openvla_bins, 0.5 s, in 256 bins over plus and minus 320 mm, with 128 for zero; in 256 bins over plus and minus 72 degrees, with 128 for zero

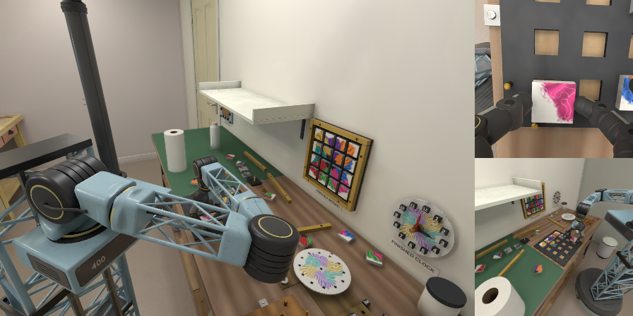R -134 267 1097, -4 84 55, 92 -18 35, 49, tips 0 -38 176, 30 98 175, 0 34 178, -30 107 171. Base. Camera 1734, 1 -91 -42

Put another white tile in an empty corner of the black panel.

126 129 129 128 129 129 58 128 128 128 128 128 128 128 128 128 128 128 128 128 128 128
